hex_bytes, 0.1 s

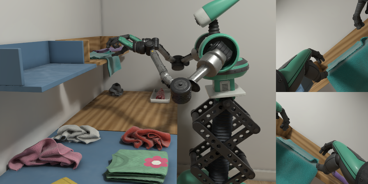R -109 105 1671, -85 53 -5, -53 -85 -4, 36, tips 15 21 124, 24 73 125, 6 73 125, -10 41 66, -21 39 59. L -149 113 1462, -83 53 17, 50 85 -19, 36, tips 15 -22 124, 24 -73 125, 6 -73 125, -10 -40 66, -21 -39 59. Base. Camera 511, 0 23 97, 100 0 0

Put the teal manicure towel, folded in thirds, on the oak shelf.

8037967EA7347FA8088718008008008008008008008008008008008008008008007FC86C7E08B27C77C687F800800800800800800800800800800800800800800800800800800
